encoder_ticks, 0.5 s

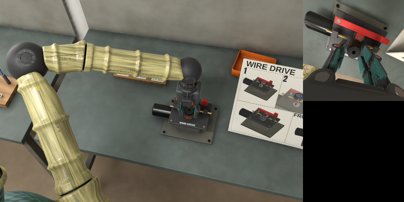R joints 124 -19 -72 122 64 -69 103, 501 -541 968, 0 0 -100, -28 -96 1, 41. Torso joints 529. Base. Camera -187 -439 2084, 56 2 -83, -10 -99 -10
3463,1830,1228,3435,2774,1259,3226,41,529,0,0,2048

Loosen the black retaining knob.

3463,1830,1228,3436,2774,1259,3227,1,529,0,0,2048
